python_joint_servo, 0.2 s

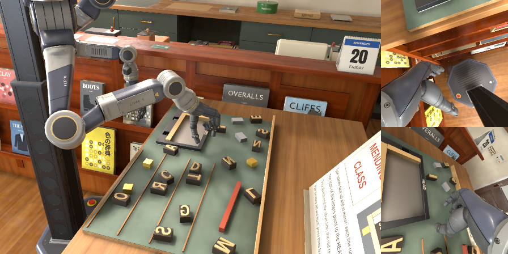R joints 64 38 -85 101 38 -61 -14, 498 -169 76, 14 -11 -98, 76 64 4, 32, tips 15 14 124, 15 79 125, 6 44 74, -10 40 66, -22 40 59. L joints 20 -42 -15 125 0 -80 1, 164 126 -9, -52 -22 -82, -84 -3 54, 96, tips 15 12 123, 21 -106 124, 4 -106 125, -13 -107 122, -28 -104 102. Torso joints 671. Base. Camera 491 -1079 645, -4 86 -51, 100 6 3
right.servo_j([1.114, 0.666, -1.491, 1.762, 0.655, -1.066, -0.239])
right.gripper.move(0.032)
right.move_thumb(0.015, 0.014, 0.124)
right.move_index(0.015, 0.079, 0.125)
right.move_middle(0.006, 0.044, 0.074)
right.move_ring(-0.010, 0.040, 0.066)
right.move_little(-0.022, 0.040, 0.059)
left.servo_j([0.344, -0.736, -0.267, 2.182, -0.008, -1.398, 0.009])
left.gripper.move(0.096)
left.move_thumb(0.015, 0.012, 0.123)
left.move_index(0.021, -0.106, 0.124)
left.move_middle(0.004, -0.106, 0.125)
left.move_ring(-0.013, -0.107, 0.122)
left.move_little(-0.028, -0.104, 0.102)
torso.move(0.671)
base.move(0.000, 0.000, 0.000)

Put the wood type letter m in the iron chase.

right.servo_j([1.207, 0.661, -1.436, 1.735, 0.648, -1.090, -0.203])
right.move_ring(-0.010, 0.041, 0.066)
right.move_little(-0.021, 0.039, 0.060)
